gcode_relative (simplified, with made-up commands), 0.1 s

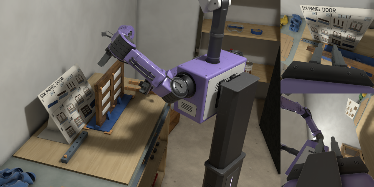R 445 60 1034, -49 79 36, 10 47 -88, 24. L 557 270 1212, 27 59 -76, 59 -72 -36, 30. Base. Camera -711 1219 1924, 62 -61 -49, -69 -72 3

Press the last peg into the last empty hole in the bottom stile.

T2 G91 G1 X-6.8 Y25.0 Z-2.5 A-1.2 B3.2 C0.9 S30.0
